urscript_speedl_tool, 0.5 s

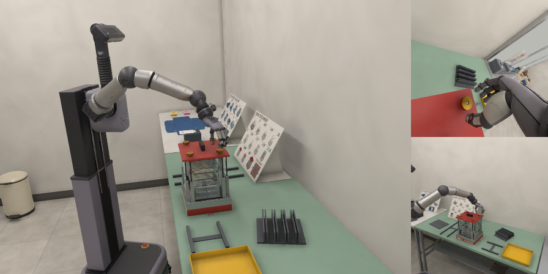R 28 431 1305, 0 100 0, 67 0 -74, 44, tips 7 12 104, 22 66 105, 2 69 105, -11 64 103. Base. Camera 1503, -2 29 96, 100 6 0

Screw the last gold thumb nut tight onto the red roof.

speedl(in_tool([-0.037, -0.163, -0.090, 0.00, 0.00, 0.00]), a=5)
rq_move(0)
set_thumb([0.002, -0.020, -0.002])
set_index([-0.007, 0.025, -0.001])
set_middle([0.000, 0.020, 0.000])
set_ring([0.000, 0.035, -0.001])
set_base([0.000, 0.000, 0.000])
